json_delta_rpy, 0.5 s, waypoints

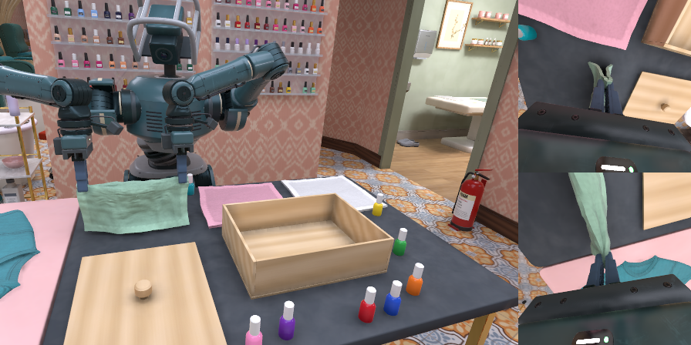R 440 -247 122, 14 0 -99, 99 -1 14, 5. L 439 -22 123, 14 0 -99, 99 -1 14, 4. Base. Camera 1251 -128 457, -87 34 -36, 34 94 6

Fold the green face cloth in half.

{"right": {"position": {"x": 41.5, "y": -0.5, "z": 21.8}, "rotation": {"roll": -0.3, "pitch": -6.2, "yaw": 0.0}, "grip": 0.00}, "left": {"position": {"x": 41.9, "y": 0.5, "z": 22.7}, "rotation": {"roll": -0.1, "pitch": -6.4, "yaw": 0.0}}, "base": {"forward": -0.1, "left": 0.0, "turn_left": 0.0}}
